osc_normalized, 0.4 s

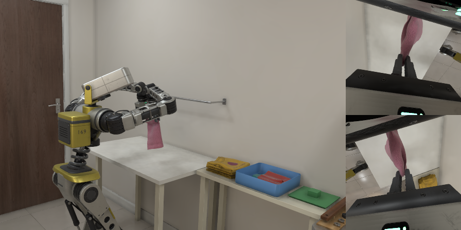R 479 -43 304, 29 0 -96, 96 0 29, 11. L 479 60 305, 30 0 -95, -95 0 -30, 8. Base. Camera -818 -1499 649, 69 70 -16, 72 -70 4

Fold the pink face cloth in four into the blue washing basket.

[0.439, 0.060, -0.163, -0.002, -0.153, -0.008, 0.86, 0.439, 0.062, -0.165, -0.002, -0.131, -0.003, 0.88, 0.000, 0.000, 0.000]
